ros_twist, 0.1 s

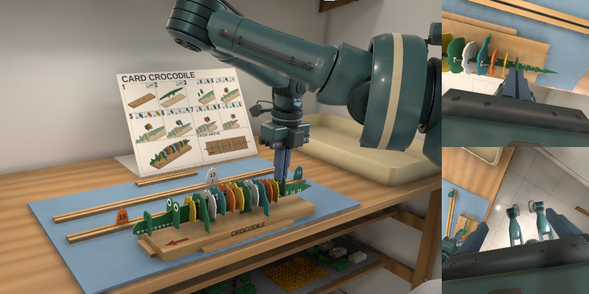R 415 39 329, 0 0 -100, 0 -100 0, 110. L 273 385 104, 1 1 -100, 75 -66 0, 2. Base. Camera -684 311 469, 93 21 -31, 24 -97 4

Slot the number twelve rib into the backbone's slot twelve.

right_twist: {linear: {x: 0.000, y: 0.000, z: 0.000}, angular: {x: 0.00, y: 0.00, z: 0.00}}
right_gripper: {position: 0.110}
left_twist: {linear: {x: -0.010, y: 0.001, z: -0.031}, angular: {x: 0.00, y: 0.00, z: 0.00}}
left_gripper: {position: 0.000}
cmd_vel: {linear: {x: 0.000, y: 0.000}, angular: {z: 0.00}}
